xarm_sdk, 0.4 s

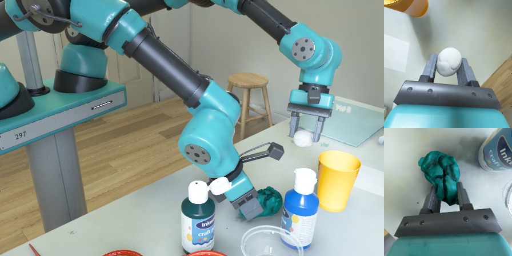R 804 -28 25, 30 40 -87, 79 -61 0, 36. L 819 207 97, 6 -32 -95, -99 -16 -1, 44. Camera 1077 -565 483, -56 71 -43, 79 62 0
right.set_servo_cartesian([804.1, -28.0, 24.6, -179.8, -30.0, 52.2])
right.set_gripper_position(327)
left.set_servo_cartesian([819.3, 206.9, 96.5, -179.2, -18.9, -81.2])
left.set_gripper_position(398)

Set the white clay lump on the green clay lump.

right.set_servo_cartesian([803.7, -27.2, 23.6, -179.9, -30.0, 52.2])
right.set_gripper_position(299)
left.set_servo_cartesian([823.4, 109.4, 101.6, -178.2, -20.5, -97.9])
left.set_gripper_position(389)
